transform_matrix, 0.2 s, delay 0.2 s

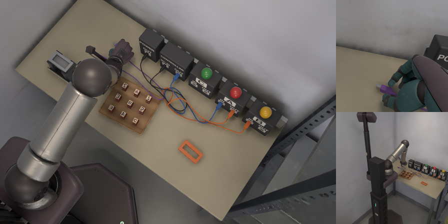R 626 177 48, 18 51 -84, 98 -12 14, 8, tips 15 30 124, 15 62 126, 6 44 74, -10 41 66, -22 39 60. Camera 183 -386 1461, 24 16 -96, 58 -81 0
matrix: 0.031 0.984 0.176 0.626 0.854 -0.117 0.506 0.177 0.519 0.135 -0.844 0.048; gripper: 0.008; thumb: 0.015 0.030 0.124; index: 0.015 0.062 0.126; middle: 0.006 0.044 0.074; ring: -0.010 0.041 0.066; little: -0.022 0.039 0.060

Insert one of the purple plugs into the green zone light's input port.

matrix: 0.013 0.927 0.375 0.632 0.896 -0.177 0.407 0.183 0.444 0.331 -0.833 0.023; gripper: 0.003; thumb: 0.015 0.034 0.124; index: 0.015 0.061 0.126; middle: 0.005 0.044 0.074; ring: -0.010 0.041 0.065; little: -0.021 0.039 0.059
